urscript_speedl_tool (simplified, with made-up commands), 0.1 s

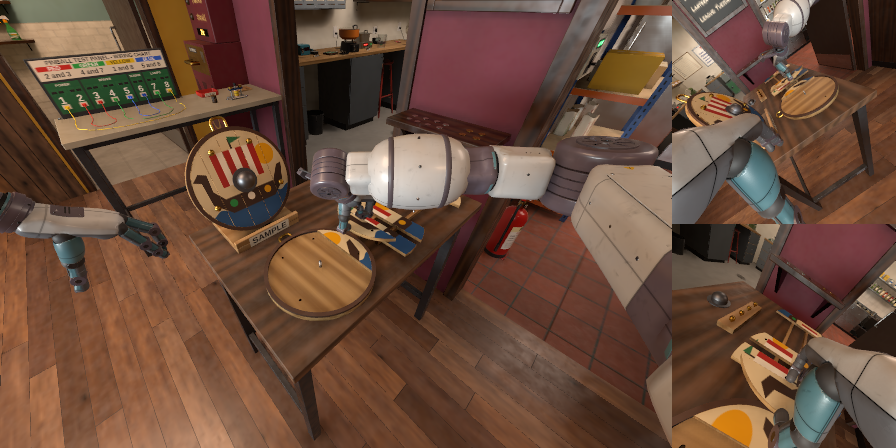R 60 489 566, 1 100 1, 72 -1 69, 30, tips 24 24 135, 24 92 136, 9 56 79. L -439 412 345, 0 100 0, -77 0 -64, 119, tips 21 14 152, 30 -130 154, 6 -130 154. Base. Head -23 41. Camera 1383, 0 65 76, 100 0 0

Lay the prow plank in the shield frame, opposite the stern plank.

right: speedl(in_tool([0.001, -0.241, -0.003, 0.00, 0.00, 0.00]), a=5)
right: rq_move(224)
right: set_thumb([0.000, 0.000, 0.000])
right: set_index([0.000, 0.000, 0.000])
right: set_middle([0.000, 0.000, 0.000])
left: speedl(in_tool([0.000, 0.000, 0.000, 0.00, 0.00, 0.00]), a=5)
left: rq_move(0)
left: set_thumb([0.000, 0.000, 0.000])
left: set_index([0.000, 0.000, 0.000])
left: set_middle([0.000, 0.000, 0.000])
set_base([0.000, 0.000, 0.00])
set_head([0.00, 0.00])
